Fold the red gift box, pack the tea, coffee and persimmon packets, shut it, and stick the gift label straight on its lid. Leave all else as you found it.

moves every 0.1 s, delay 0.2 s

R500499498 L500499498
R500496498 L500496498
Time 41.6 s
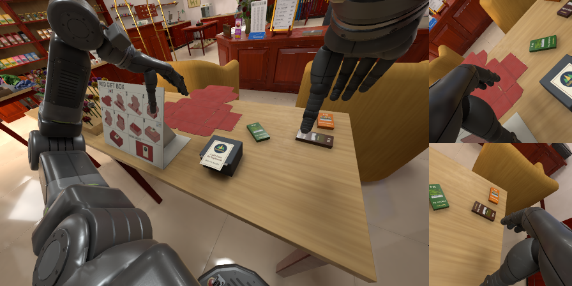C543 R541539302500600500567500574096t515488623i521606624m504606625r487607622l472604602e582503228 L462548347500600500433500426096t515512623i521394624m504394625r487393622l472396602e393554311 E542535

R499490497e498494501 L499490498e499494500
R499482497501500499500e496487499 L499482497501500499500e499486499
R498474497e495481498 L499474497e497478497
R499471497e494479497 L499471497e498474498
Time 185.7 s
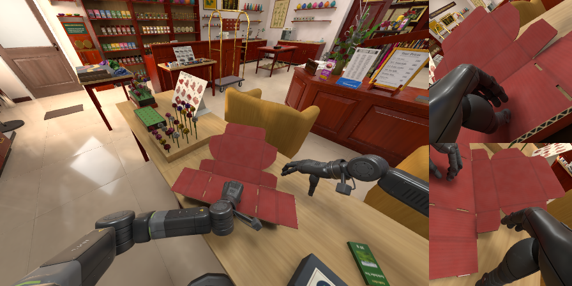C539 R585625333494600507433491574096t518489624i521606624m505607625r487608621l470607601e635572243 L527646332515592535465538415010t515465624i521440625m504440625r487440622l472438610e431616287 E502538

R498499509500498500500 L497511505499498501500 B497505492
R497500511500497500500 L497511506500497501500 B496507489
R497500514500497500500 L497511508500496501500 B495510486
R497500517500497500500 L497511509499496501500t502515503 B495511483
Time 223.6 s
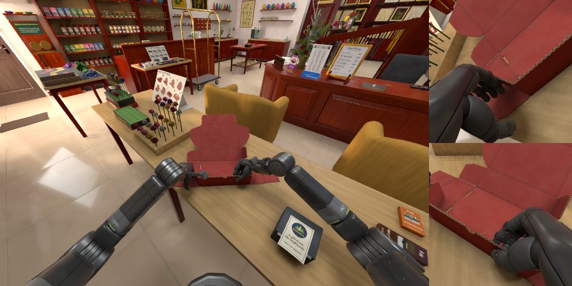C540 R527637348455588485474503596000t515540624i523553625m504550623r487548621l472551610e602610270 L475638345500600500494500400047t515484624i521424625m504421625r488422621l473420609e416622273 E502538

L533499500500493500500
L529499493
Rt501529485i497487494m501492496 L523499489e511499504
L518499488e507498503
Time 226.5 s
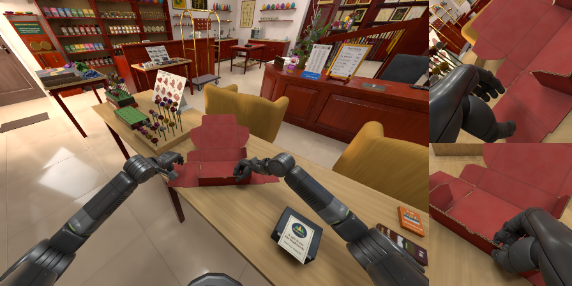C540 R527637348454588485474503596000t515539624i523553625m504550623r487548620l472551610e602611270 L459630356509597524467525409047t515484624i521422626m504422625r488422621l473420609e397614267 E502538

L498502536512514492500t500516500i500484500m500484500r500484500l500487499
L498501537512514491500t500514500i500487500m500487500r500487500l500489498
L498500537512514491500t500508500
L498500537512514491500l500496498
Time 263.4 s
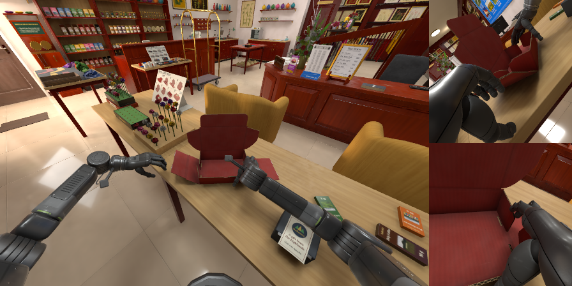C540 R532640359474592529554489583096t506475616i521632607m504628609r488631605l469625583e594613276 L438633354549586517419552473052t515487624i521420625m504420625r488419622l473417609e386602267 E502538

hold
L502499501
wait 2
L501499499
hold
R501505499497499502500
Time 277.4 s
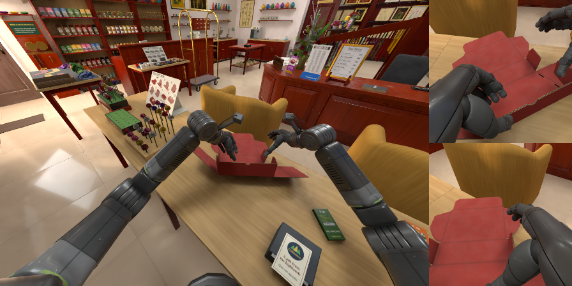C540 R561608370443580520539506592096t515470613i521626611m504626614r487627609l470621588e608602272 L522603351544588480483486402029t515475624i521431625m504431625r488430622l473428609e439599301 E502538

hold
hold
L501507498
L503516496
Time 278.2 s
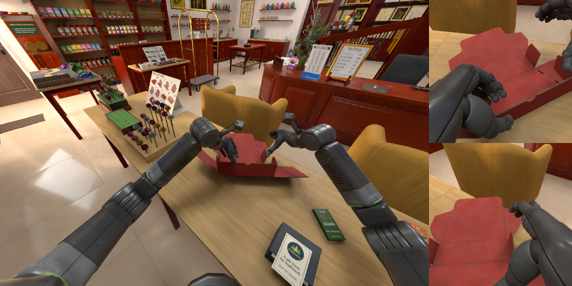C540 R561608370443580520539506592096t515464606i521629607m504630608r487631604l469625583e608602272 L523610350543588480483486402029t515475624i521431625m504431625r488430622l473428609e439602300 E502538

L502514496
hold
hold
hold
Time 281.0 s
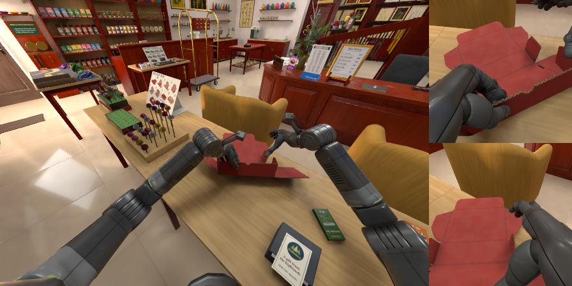C540 R561608370443580520539506592096t515464606i521629607m504630608r487631604l469625583e608602272 L525617349544588480483486402000t516459624i523447625m504448624r487450622l472450609e438606297 E502538

L498523484506500500500
L498526484507500500500
L498528485508500500500
L499528487507500500500
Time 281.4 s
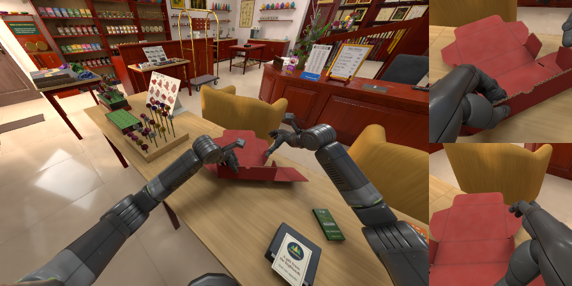C540 R561608370443580520539506592096t515464606i521629607m504630608r487631604l469625583e608602272 L524621346544589485484491402000t516459624i523447625m504448624r487450622l472450609e436610293 E502538

L499526490506500500500
L499521493505500499500e493510488
L499516496504500499500t501470485r502507496
L498513497503500500500
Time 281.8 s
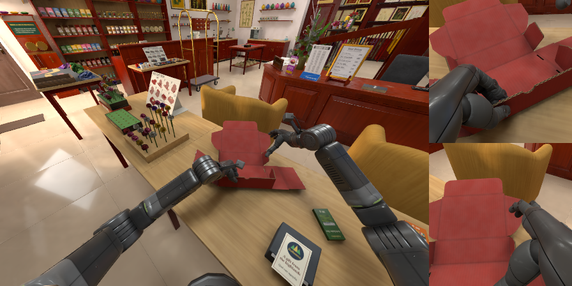C540 R561608370443580520539506592096t515464606i521629607m504630608r487631604l469625583e608602272 L524633341544590493483500401000t516459624i523447625m504448624r487450622l472450609e433618286 E502538

L499509498502500500500
L499505498t501469484r500506497
hold
hold
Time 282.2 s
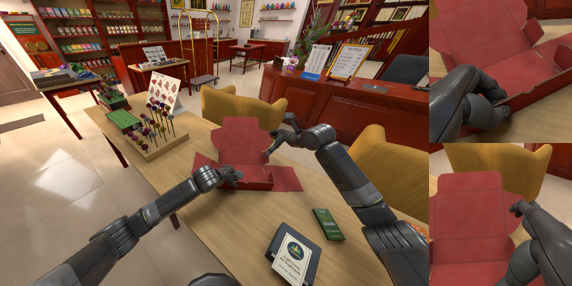C540 R561607370443580520539506592096t515464606i521629607m504630608r487631604l469625583e608602272 L524637341545589498483506402000t516460624i523447625m504448624r488450621l472450609e431620283 E502538

hold
R500523500 Lm500506497r502507497
R501545500
R500554502 L499504499499499501500
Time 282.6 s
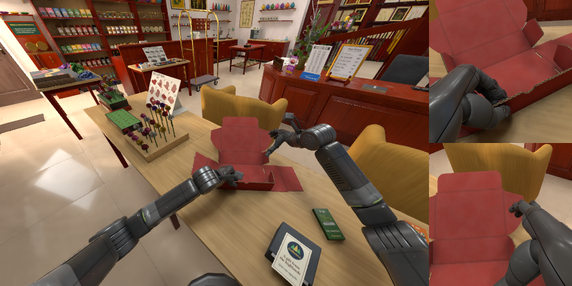C540 R561608370443580520539505592096t515464606i521629607m504630608r487631604l469625583e608602272 L524637341545589498483506402000t516460624i523447625m504448624r487450622l472450609e431620283 E502538

R500544506
R499536509
R498530508
R498521501
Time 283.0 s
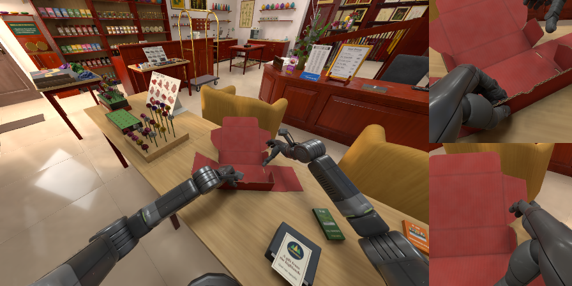C540 R561625371443580519539506592096t515464606i521629607m504630608r487631604l469625583e606608268 L524637341545589498484506402000t516460624i523447625m504448624r488450622l472450609e431620283 E502538

R498514492500500500500e504503491 Li497519490
R499505486500499500500
R500500485499499500500
R500496485498498501500
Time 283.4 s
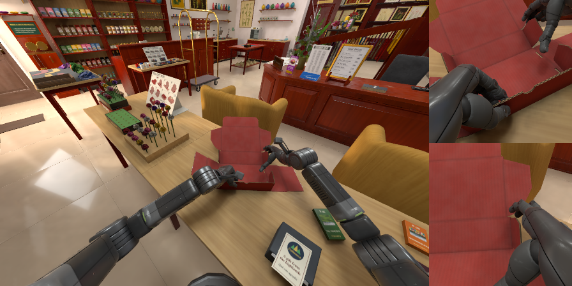C540 R561635372443580519539506592096t515464606i521629607m504630608r487631604l469625583e604611266 L524637341545589498484506402000t516460624i522447625m504448624r488450622l472450609e431620283 E502538

R499496484497498501500
R500496484497498501500 Li500518492m501506498r501507496
R500496484496498502500i498499501
R501497484495496502500
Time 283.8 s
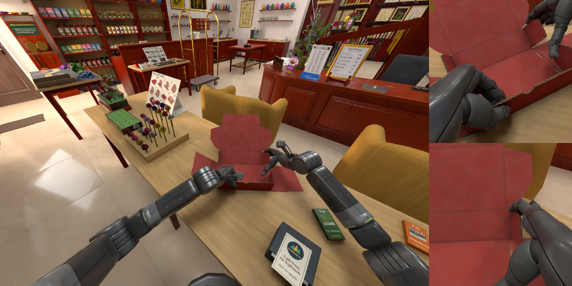C540 R561634366442579517537508593096t515464606i523630606m504631608r487631604l469625583e608611263 L524637341545589498483506402000t516460624i520447625m504448624r488450622l472450609e431620283 E502538

R501498485495496502500i497499501
R501500485496497502500m500498501 Lt500470484
R500503484497498502500i496499501m501497501
R499506484m501496502
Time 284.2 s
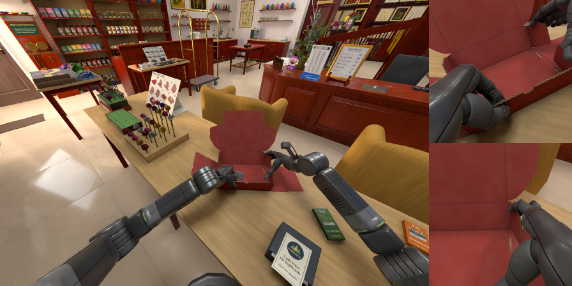C540 R561633360439579510533513594096t515464606i523630607m504632607r487631604l469625583e611609260 L524637341545589498483507402000t516459624i517447625m504448625r487450621l472450609e431620283 E502538

R499508485498499500500i495499500
R498509486m501494503
R498511487
R498509491i495502498m502493504 L498505500
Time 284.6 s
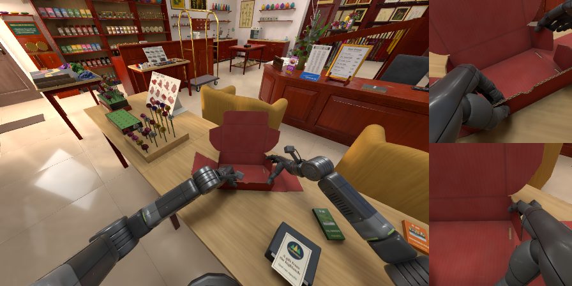C540 R562634354438578508531515594096t515464606i523628608m503633606r487631604l469625583e614609255 L524637341545589498483507402000t515459624i517447625m504448625r487450621l472450609e431620283 E502538

Rm502492505
Ri494504497m503491505 Lt499470485
Ri494505496m503490505
Rm503489506
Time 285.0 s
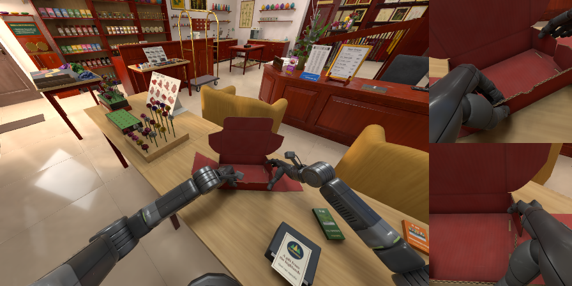C540 R562636351439579508530514594096t515464606i523627609m503634606r487631604l469625583e615609252 L524637341545589498483507402000t515459624i517447625m504448625r487450621l472450609e431620283 E502538

R499504500499501502500i493506495 Li502519491
R499506500502501503500m503488507
R499508500504501503500i493507494m504487507
R499509500505501503500i492507494 Lt498470485i498517492
R499509500504501503500i492508493m504486507 L499504500
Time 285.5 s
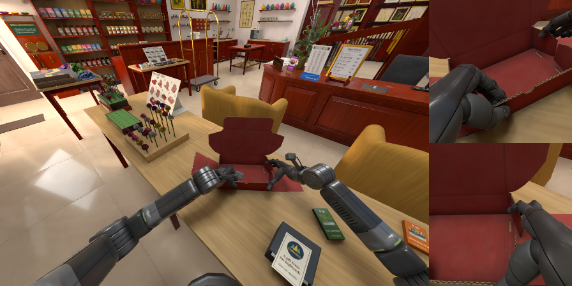C540 R562637351438577511531511595096t515464606i522627609m503634606r487631604l469625583e615610251 L524637341545589498484507402000t516460624i522448625m504448625r487450621l472450609e431620283 E502538

hold
Ri491508492m505485508
Ri491509492m505484508
Ri490509491
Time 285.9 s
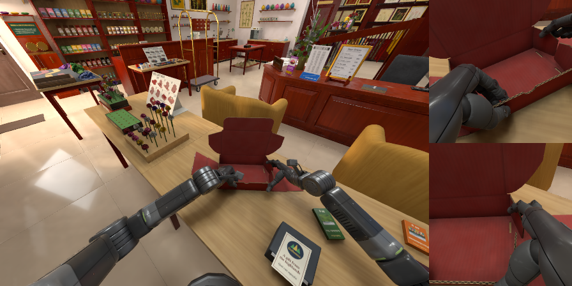C540 R562638351437575517531505595096t515464606i523627609m502633606r487631604l469625583e615612247 L524637341545589498484506402000t516460624i523448625m504448625r487450621l472450609e431620283 E502538

Rt493503503i490510491
Rt489513510
Rt490522514
Rt492527513
Rt492537510i490509492m506483509
R499504501t490538506
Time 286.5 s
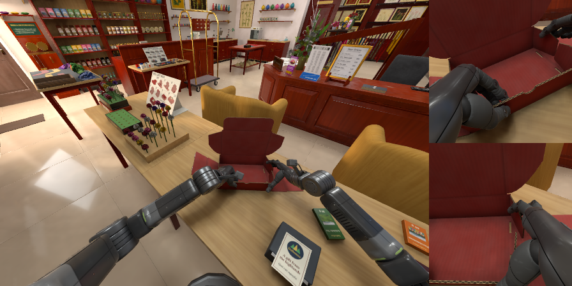C540 R562638351437576517531505595096t506473615i523628609m502633606r487631604l469625583e615612247 L524637341545589499484506402000t516460624i523448625m504448625r487450621l472450609e431620283 E502538

Rt493537503 Lt496471485i496519491
Rt499523503i490507493
Rt500504501i489507493 Li496522489
hold
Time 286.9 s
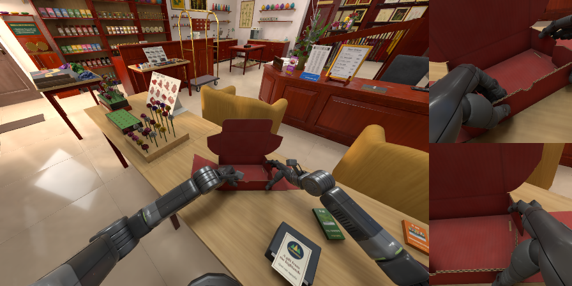C540 R561638350436575516531506595096t496499622i523630608m503635606r487631604l469625583e615612247 L525637341545589499484507402000t517458624i523445626m504448625r487451621l472450609e431620283 E502538

hold
Rt495502499
Rt493502499
Rt493502498
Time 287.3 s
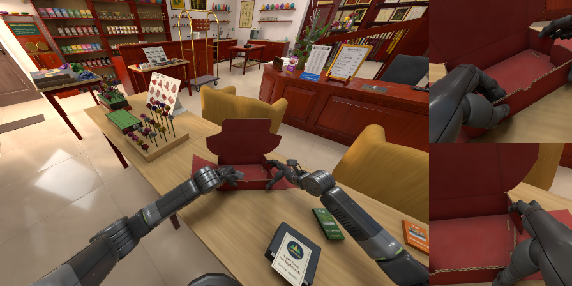C540 R561638351436575517531505595096t496501623i523629608m503634607r487631604l469625583e615612247 L525637341545589499484507402000t517458624i523445626m504448625r487451621l472450609e431620283 E502538

Rt502496499i500500499m500500501
Rt507492499m500501500
Rt506495500i500501500m500499500
Rt501500501i498501501
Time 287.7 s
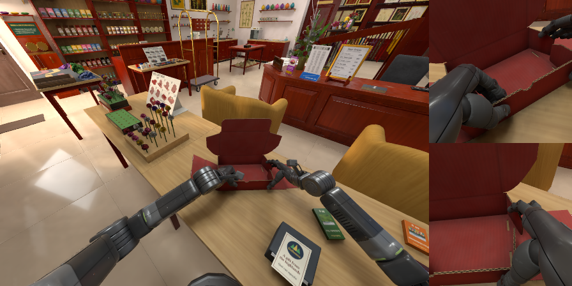C540 R561638351437575517531505595096t491502621i524628608m503635607r487631604l469625583e615612247 L525637341545589498484506402000t517458624i523446626m504448625r487451621l472450609e431620283 E502538

Rt498503501i498500501m500497502 Lt494472485
Rt496505500
Rt497506500i498499500
Rt501510502
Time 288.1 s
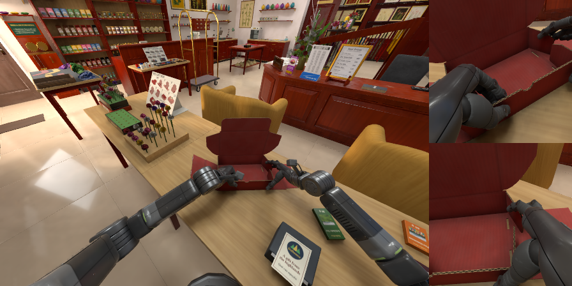C540 R561639350436575516531506595096t495497622i525629609m503636605r487631604l469625583e614612247 L524637341545589498484506402000t517459624i523446626m504448625r488452621l472450609e431620283 E502538

Rt503513503i498501499
Rt503513503
Rt502508502
hold
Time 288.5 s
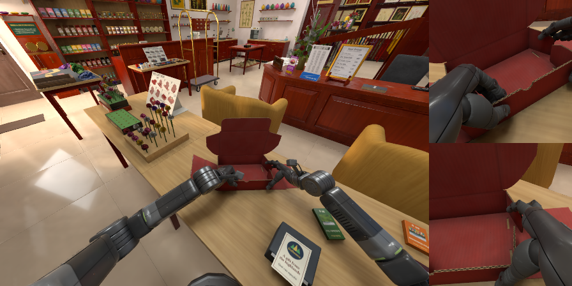C540 R561639350436575516531507595096t494503622i525628609m503637606r487631604l469625583e614612247 L524637341545589498484506401000t517458624i523446626m504448625r488452621l472450609e431620283 E502538

hold
L498502499t496486494i498512495m500503498r501502499
L498501499t500499500i500501500m500501500r500501500
L498500499t500501500i500499500m500499500r500499500l500499500
L498498499t499501500i500499500m500498500r500498500l500498500
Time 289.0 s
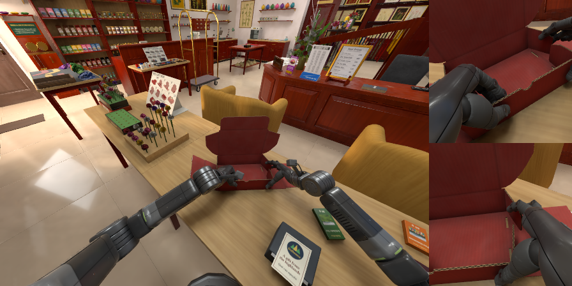C540 R561639350436575516531507595096t495508624i525628609m503637606r487631604l469625583e614612247 L524637341545589498484506401000t517458624i523445626m504448625r488452621l472450609e431620283 E502538

Lt499502499i500498499m500498499r500497500l500497500
Rt501487498 Lt499502500i500498500m500497500r500497500l500496500
Rt502479495 Lt499508500i500493499m500492500r500490500l500490500
Rt503474492 Li499494499r500489500l500492500
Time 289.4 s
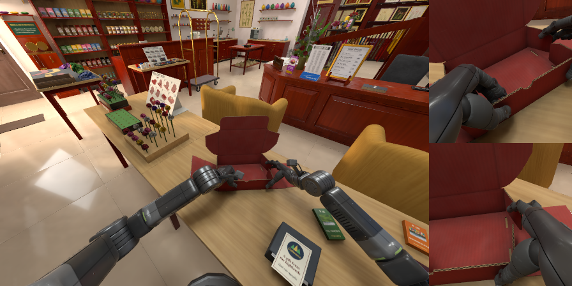C540 R561639350436575516531507595096t495508624i525628609m503637606r487631604l469625583e614612247 L524637341544590498484505401002t517461624i523442626m504446625r488449621l473448609e431620283 E502538

Rt505482493 Lt499506500i498497499r500491501l500494500
Rt507496498 Ll500494500
Rt501509503 Ll500496500
Rt494523507
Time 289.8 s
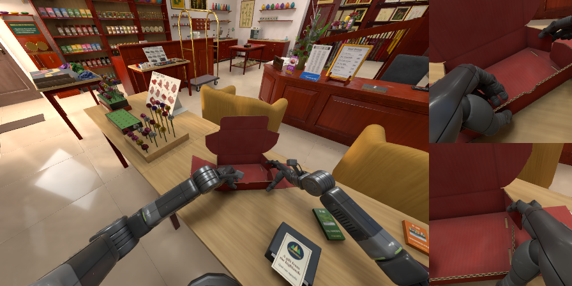C540 R561639350436575516531507595096t498483617i525628609m503637606r487631604l469625583e614612247 L524637341544590498484505401016t516468624i522436625m504438625r488438621l473439609e431620283 E502538

Rt494523507
Rt498514504i497501499m501496503
Rt504500500i497502498m502495503
Rt505494499m501496503
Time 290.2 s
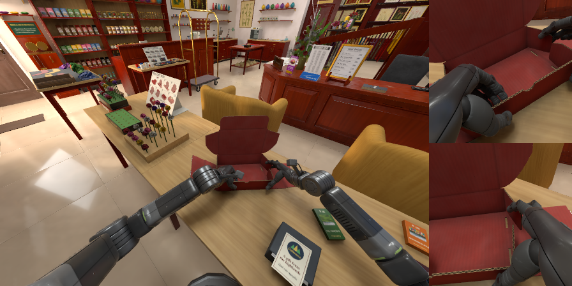C540 R561639350436575516531507595096t496499622i525628609m503637606r487631604l469625583e614612247 L524637341544590498484505401017t516469624i521437625m504438625r488437622l473435609e431620283 E502538

R499501500499501500500t504495499i497503498 Lt499505500i500495500m500494500r500494500l500494500
R497502501499503500500 Lt499511500i500489500m500488500r500490500l500489500
R494502501499504501500t499504501 Lt500516500i500484500m500484500r500485500l500487500
R492503500499504501500t498506501i497501499 Lt500513500m500487500r500487500l500489500
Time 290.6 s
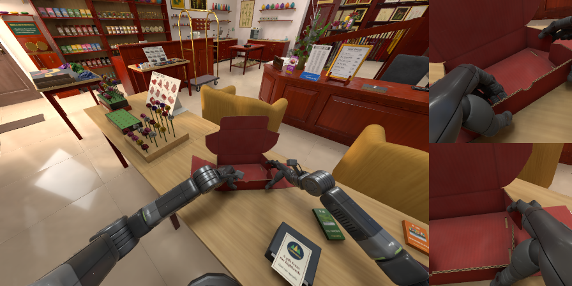C540 R561639350436575516531507595096t501497622i525629608m503637606r487631604l469625583e614612247 L524637341544590498484505401019t515470624i521436625m504437625r488436622l473434609e431620283 E502538

R492504500499504501500t499505501 L499495499501500500500i500493500m500493500l500493500
R493505501499504500500t500502500 L500482497504501499500l500496500
R494504501498504500500t501499500 L500470496507502498500l500498500
L499464494508502499500
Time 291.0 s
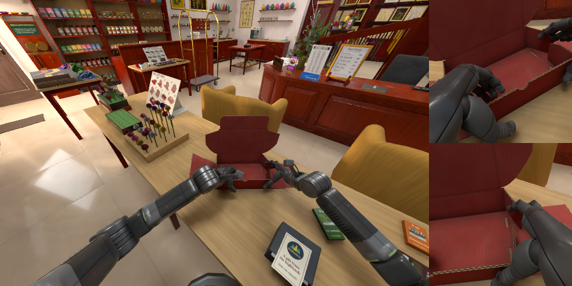C540 R559640351437575520536506593096t499500623i525629608m503637606r487631604l469625583e612614247 L524637341544590498484506401050t515486624i521421625m504420625r488420622l473419609e431620283 E502538

R497503500498501501500 L491465492508504501500
L473472489508507504500e470487503
L456480487508510507500e452483499
L446484486507512509500
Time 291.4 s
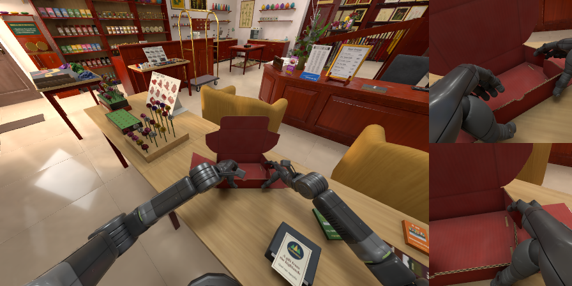C540 R558640351438575522540506592096t500499623i525629608m503637606r487631604l469625583e610616247 L523624338545589506481516403052t515487624i521420625m504420625r488419622l473417609e429618285 E502538

L445485485507512509500
L445485486507513509500
L447488489508513509500
L450491497509515507500
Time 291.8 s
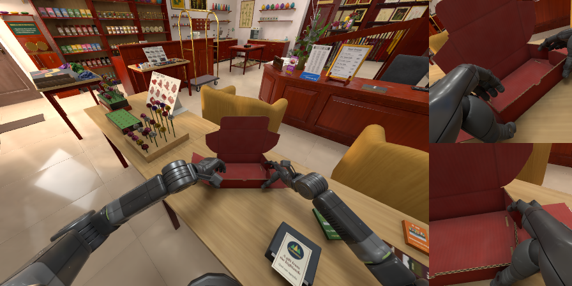C540 R559640351438575522540506592096t500499623i525629608m503637606r487631604l469625583e611616247 L505617333537593510465523409052t515487624i521420625m504420625r488419622l473417609e410611283 E502538

L455496504509517504500
L460500512509518502500
L465502517509517500500
L468503519510517499500
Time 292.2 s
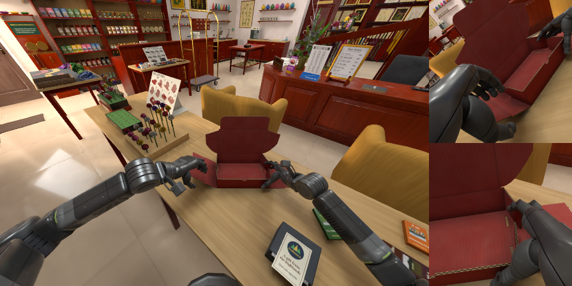C540 R559640351438575522540506592096t500499623i525629608m503637606r487631604l469625583e611616247 L485614331530594515445530422052t515487624i521420625m504420625r488419622l473417609e389599274 E502538

L468504519510518499500
L468507519509518499500
L469512520508518498500
L472521519507518496500
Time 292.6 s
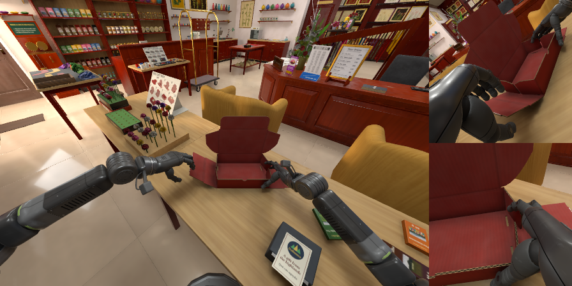C540 R559640351438575522540506592096t500499623i525629608m503637606r487631604l469625583e611616247 L472615338534592519429539441052t515487624i521420625m504420625r488419622l473417609e378589267 E502538

L478532517506518494500
L486544514504515494500
L493544510503510495500
L498529505501505498500
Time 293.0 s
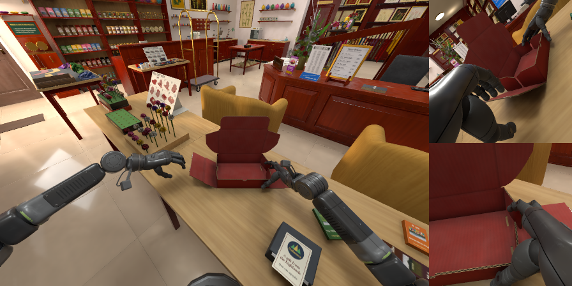C540 R559640351438575522540506592096t500499623i525629608m503637606r487631604l469625583e611616247 L461622346543588519420547464052t515487624i521420625m504420625r488419622l473417609e379592265 E502538

hold
hold
hold
hold
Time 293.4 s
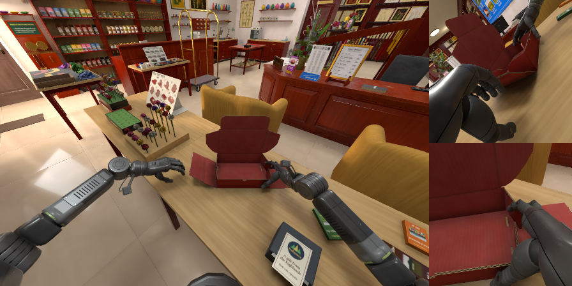C540 R559640351438575522540506591096t500499623i525629608m503637606r487631604l469625583e611616246 L460634348549585516419552472052t515487624i521420625m504420625r488419622l473417609e385601266 E502538

hold
L500500501
L501500502
L501500502
hold
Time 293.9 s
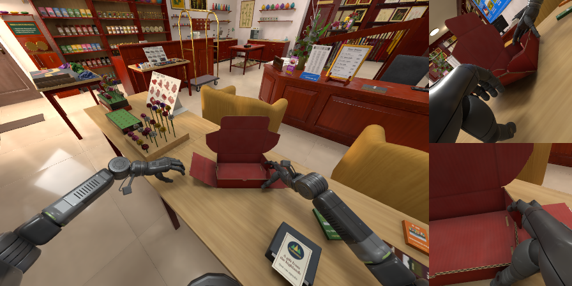C540 R559640351438575522540506592096t500499623i525629608m503637606r487631604l469625583e611616247 L459634348549586517419551472052t515487624i521420625m504420625r488419622l473417609e385600267 E502538

hold
L507503513501507498500t500504500i500495500m500495500r500496500l500495500
L514507526501513496500t500505500r500495500l500498500
L521507533501517494500l500498500
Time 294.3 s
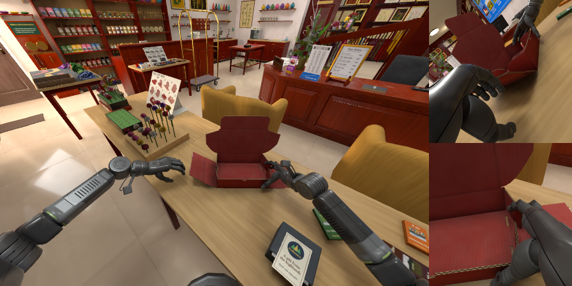C540 R559640351438575522540506592096t500499623i525629608m503637606r487631604l469625583e611616247 L460634349549586516419551473052t515487624i521420625m504420625r488419622l473417609e385601267 E502538

L525504531501516494500i500498500m500498500l500498500
L533493523501514493500
L540482515501510492500e535494532
L542476509501508492500
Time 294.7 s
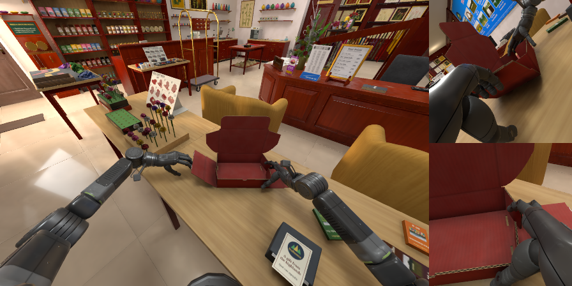C540 R559640351438575522540506592096t500499623i525629608m503637606r487631604l469625583e611616246 L468636360558581506420559491062t515492624i521415625m504415625r487415622l472412609e401604282 E502538

L544476508501506492500
L546480505500504493500
L547484503500502495500
R499502500 L542491501
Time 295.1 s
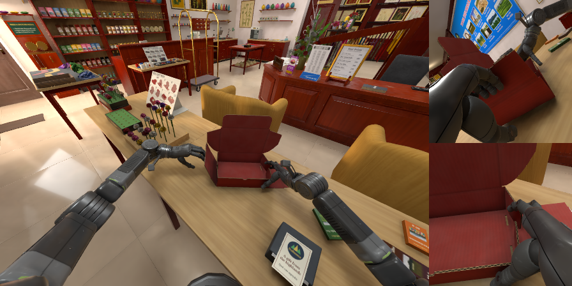C540 R559640351438575522540506592096t500499623i525629608m503637606r487631604l469625583e611616246 L486627364567574500426567500062t515492624i521415625m504415625r487414622l473412609e414602293 E502538

L537497500500500502500
L531504499500500508500e511494507
L527509499500500513500
L522515500501500517500
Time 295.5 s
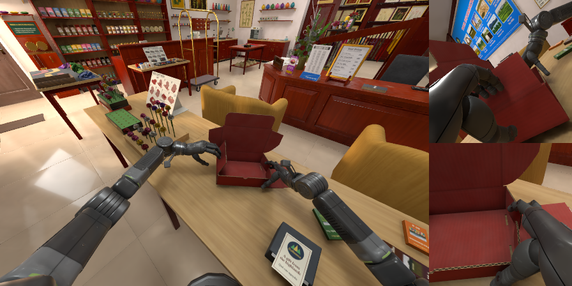C540 R559640351438575522540506591096t500499623i525630608m503637606r487631604l469625583e611616247 L502624364568573499427568501062t515492624i521416625m504414625r487414622l473412609e424603296 E502538

L518519499501500519500i499497500
L511522499501500520500
L504525499500499519500i499499501
L500519499500499512500i500501501
